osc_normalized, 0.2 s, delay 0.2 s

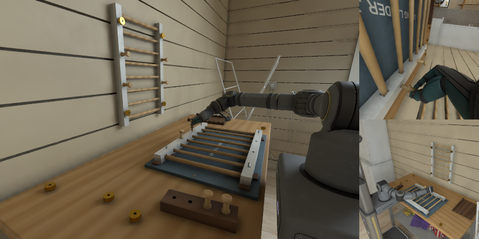R 534 -283 83, 79 -4 -61, 9 100 5, 3, tips 14 27 105, 13 47 105, 5 38 54. Base. Camera 216 474 309, 45 -86 -24, -89 -46 0

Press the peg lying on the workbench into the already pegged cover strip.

[0.000, 0.000, 0.000, 0.000, 0.000, 0.000, 1.00, -0.002, 0.011, -0.006, 0.000, 0.000, 0.000, 0.000, 0.000, 0.000, 0.000, 0.000, 0.000]
